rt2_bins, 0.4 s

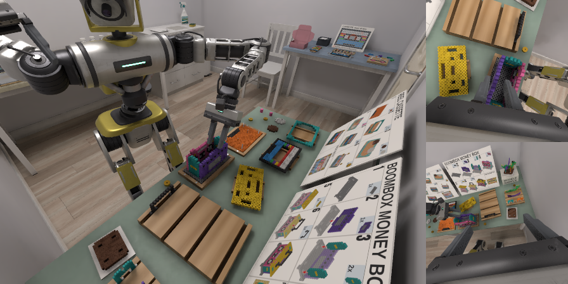R 248 -255 1196, 64 23 -73, 26 -96 -8, 110. L 374 121 913, 13 -41 -90, -95 -32 0, 30. Base. Camera 749 -209 1325, -59 50 -64, 63 77 3

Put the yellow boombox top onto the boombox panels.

0 128 128 128 128 128 128 0 200 149 124 133 129 170 155 128 128 128
